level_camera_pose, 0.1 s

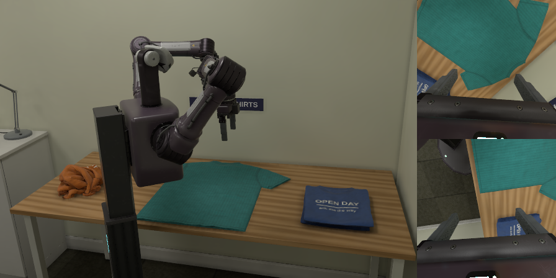R 54 520 1539, 4 100 4, 31 -5 95, 110. L -12 504 1959, 0 100 0, -33 0 94, 110. Base. Camera 938, -2 33 94, 100 5 0
R513630635504600504531495595110 L497626740500600500467500594110 B500500500

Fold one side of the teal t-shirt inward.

R516631636506600506550492586110
